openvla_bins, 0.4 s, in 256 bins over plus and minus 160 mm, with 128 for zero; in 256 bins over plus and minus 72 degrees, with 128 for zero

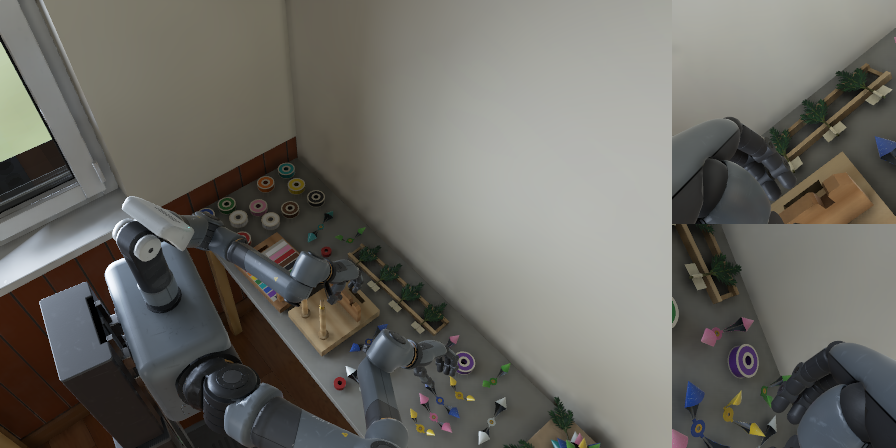R 245 369 1406, 36 81 46, 68 -57 47, 31, tips 17 23 124, 26 70 125, 6 71 125, -15 70 121. L 29 186 1592, 1 62 79, -79 49 -37, 31, tips 17 -23 123, 26 -70 124, 6 -71 125, -15 -71 121. Camera 1479, -1 -62 -78

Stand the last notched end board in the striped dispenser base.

128 128 128 128 128 128 84 128 128 128 128 128 128 128 128 128 128 128 128 128 140 144 128 128 128 55 128 125 128 128 131 128 128 134 127 128 133 128
